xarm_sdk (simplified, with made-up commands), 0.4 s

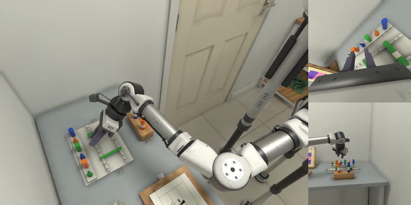R 713 -536 108, 67 -21 -71, -60 -72 -35, 28. Base. Camera 865 -164 739, -51 -39 -76, -65 76 5
arm.set_servo_cartesian([712.9, -536.4, 107.9, -153.4, -37.6, -56.7])
arm.set_gripper_position(218)
base.move(0.0, 0.0, 0.0)

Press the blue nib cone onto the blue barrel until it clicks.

arm.set_servo_cartesian([763.5, -555.4, 88.0, -179.6, -46.4, -18.0])
base.move(-0.1, 0.0, 0.0)
